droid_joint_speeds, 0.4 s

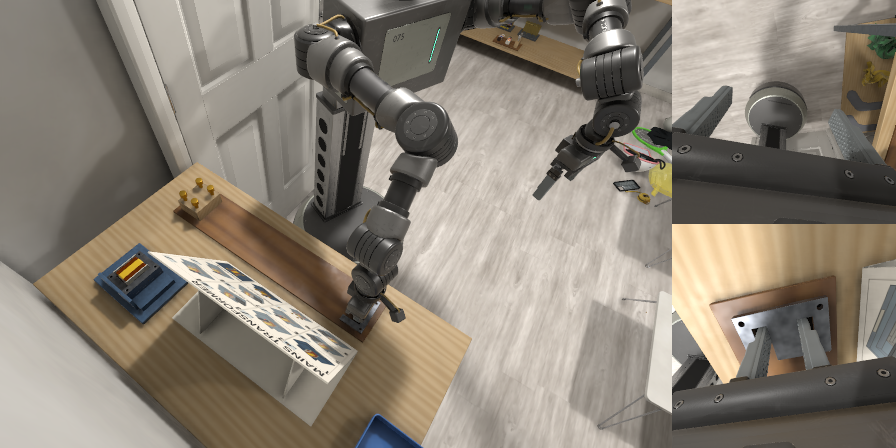R joints 97 -6 128 82 54 12 -11, 562 -417 25, 0 0 -100, 40 -92 0, 32. L joints 118 -2 -121 63 -75 39 152, 612 70 279, 0 0 -100, 0 -100 0, 110. Torso joints 743. Base. Camera 785 -710 901, -45 36 -82, 54 84 7

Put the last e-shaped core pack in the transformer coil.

[0.30, -0.06, -0.14, 0.27, 0.15, 0.14, -0.05, 1.00, 0.00, -0.01, -0.01, -0.01, 0.00, 0.01, 0.00, 0.00, 0.000, 0.000, 0.000, 0.000]
